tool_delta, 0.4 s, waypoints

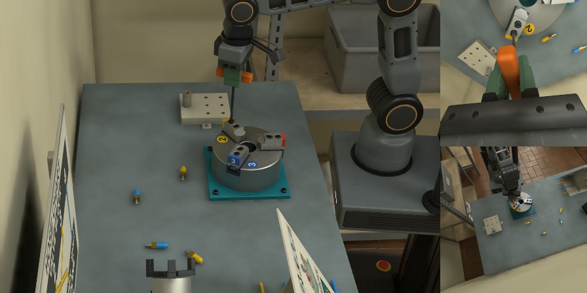R 75 924 1401, 0 100 0, -34 0 -94, 17. Base. Camera 1162, 3 63 78, 100 -5 0

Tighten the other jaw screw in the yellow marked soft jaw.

R500500502500499573483 B500500500
